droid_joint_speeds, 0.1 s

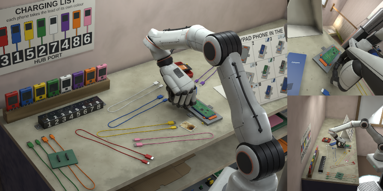R joints 29 41 79 -53 119 121, 479 -307 9, -2 1 -100, -99 14 2, 0, tips 25 56 155, 27 77 156, 9 64 92, -14 60 82, -31 59 74. Torso joints 422. Camera -144 1156 1139, 39 -72 -57, -85 -52 8

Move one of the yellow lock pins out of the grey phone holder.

[0.00, -0.04, -0.01, -0.04, 0.07, -0.05, 1.00, 0.000, 0.000, 0.000, 0.000, 0.000, 0.000, 0.000, 0.000, 0.000, 0.000, 0.000, 0.000, 0.000, 0.000, 0.000, 0.000]
